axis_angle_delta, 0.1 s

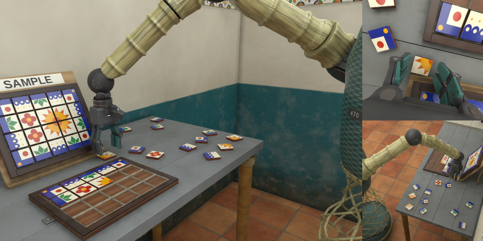R 907 -278 45, 0 -1 -100, 75 67 0, 64. Base. Camera 722 671 410, -8 -96 -28, -100 9 -1

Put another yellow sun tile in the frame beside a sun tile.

position: 0.1 0.1 -0.4
base: 0.0 0.0 0.0
